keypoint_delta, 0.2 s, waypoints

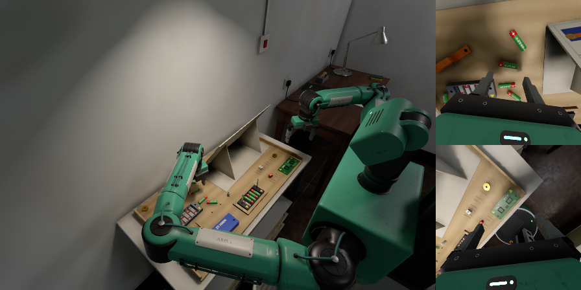R 384 686 840, -1 100 0, 99 1 15, 110. L -106 807 655, 0 100 -1, 84 0 54, 64. Camera 882, -1 65 76, 100 1 0

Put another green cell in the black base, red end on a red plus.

R501500500499500500499501501 L492509507499500502498499503
